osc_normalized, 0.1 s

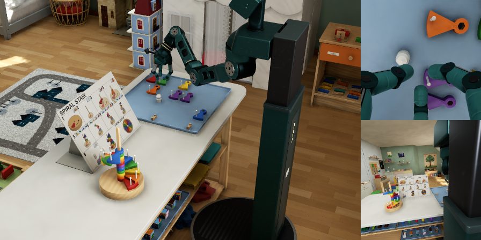R 581 -241 138, 15 -5 -99, -44 -90 -2, 22, tips 0 -20 153, 17 10 153, -17 10 152. Base. Camera -529 1862 1327, 37 -77 -52, -90 -43 1

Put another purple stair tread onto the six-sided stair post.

[-0.062, -0.036, -0.049, 0.027, 0.044, -0.100, 0.70, 0.000, 0.000, 0.000, 0.000, 0.000, 0.000, 0.000, 0.000, 0.000, 0.000, 0.000, 0.000]
